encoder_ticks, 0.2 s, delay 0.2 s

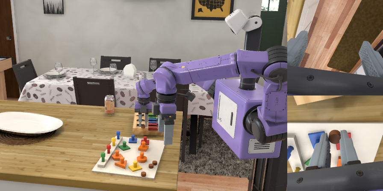R joints 124 83 51 114 -57 -101 -21, 431 -391 96, 0 1 -100, -99 15 0, 21. L joints 170 28 22 108 -4 -89 55, 441 225 304, 0 0 -100, 0 100 0, 94. Torso joints 827. Base. Camera 659 1235 757, -13 -95 -29, -99 13 2
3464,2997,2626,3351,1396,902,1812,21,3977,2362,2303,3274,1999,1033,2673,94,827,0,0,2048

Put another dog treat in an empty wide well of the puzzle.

3471,3061,2613,3219,1377,886,1637,0,3977,2362,2303,3275,1999,1034,2673,94,827,0,0,2048
